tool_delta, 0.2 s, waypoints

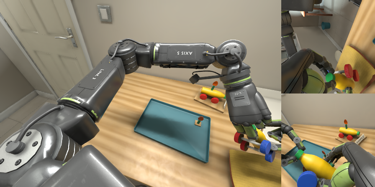R 385 369 174, -76 64 7, 11 2 99, 34, tips 15 21 124, 23 71 125, 6 70 125, -10 43 56, -22 42 51. L 319 314 183, 69 72 -13, 34 -16 93, 14, tips 15 -31 124, 24 -59 125, 6 -62 125, -10 -43 56, -22 -41 51. Base. Camera 1348, 0 69 72, 100 0 0

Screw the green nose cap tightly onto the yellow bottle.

R501500500500500500485t503528492i500486497m500487496r500499500l500500500 L498500501503501553486t500486496i498507498m500507497r500500500l501501501 B500500500
